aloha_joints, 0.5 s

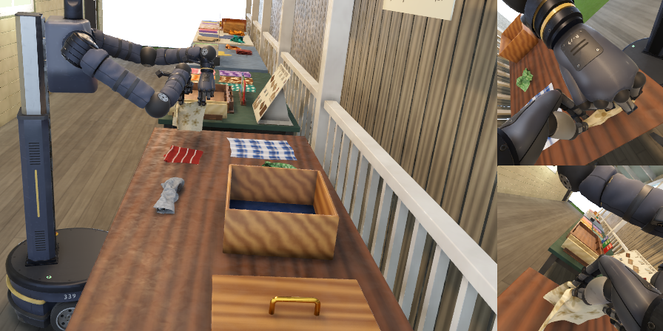R joints 55 17 -61 96 67 -56 -12, 501 113 161, 6 26 -96, 24 93 27, 0, tips 15 38 126, 23 51 125, 6 49 126, -10 43 56, -22 42 51. L joints 72 18 -63 65 83 -92 -62, 595 89 160, 7 29 -95, 24 92 30, 0, tips 15 -38 125, 24 -53 126, 6 -53 126, -10 -43 56, -22 -42 51. Torso joints 696. Base. Camera 71 -2181 686, 30 89 -33, 95 -30 8
[1.258, 0.309, -1.098, 1.126, 1.446, -1.613, -1.082, 0.00, 0.015, -0.038, 0.125, 0.024, -0.053, 0.126, 0.006, -0.053, 0.126, -0.010, -0.043, 0.056, -0.022, -0.042, 0.051, 0.952, 0.290, -1.070, 1.673, 1.162, -0.977, -0.212, 0.00, 0.015, 0.038, 0.126, 0.023, 0.051, 0.125, 0.006, 0.049, 0.126, -0.010, 0.043, 0.056, -0.022, 0.042, 0.051, 0.696, 0.000, 0.000, 0.000]

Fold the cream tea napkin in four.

[1.312, 0.299, -1.178, 1.061, 1.341, -1.659, -1.127, 0.00, 0.017, -0.059, 0.117, 0.022, -0.043, 0.122, 0.005, -0.043, 0.121, -0.010, -0.043, 0.056, -0.021, -0.041, 0.052, 0.874, 0.220, -1.034, 1.561, 1.205, -0.774, -0.365, 0.00, 0.017, 0.060, 0.117, 0.021, 0.042, 0.122, 0.005, 0.040, 0.120, -0.011, 0.042, 0.056, -0.021, 0.042, 0.051, 0.696, 0.000, 0.000, 0.000]
